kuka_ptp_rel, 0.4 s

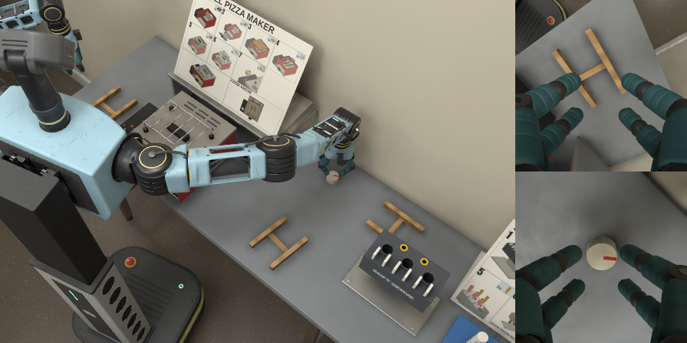R joints 90 61 -122 52 111 -65 54, 493 -558 924, 0 0 -100, 38 -92 0, 32, tips 18 -24 131, 19 24 131, -19 24 131, -19 -24 131. L joints 79 75 -73 121 90 -96 -91, 401 298 1081, 0 0 -100, 73 68 0, 34, tips 19 25 131, 19 -25 131, -19 -25 131, -19 25 131. Torso joints 791. Base. Camera -398 -705 2237, 49 23 -84, 43 -90 1

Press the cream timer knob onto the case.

R: PTP_REL {A1 -2.06, A2 -0.81, A3 0.26, A4 -1.77, A5 1.14, A6 1.03, A7 2.69}
R: GRIP(32.0)
L: PTP_REL {A1 0.00, A2 -0.09, A3 -0.01, A4 -0.08, A5 -0.02, A6 -0.03, A7 0.01}
L: GRIP(35.0)
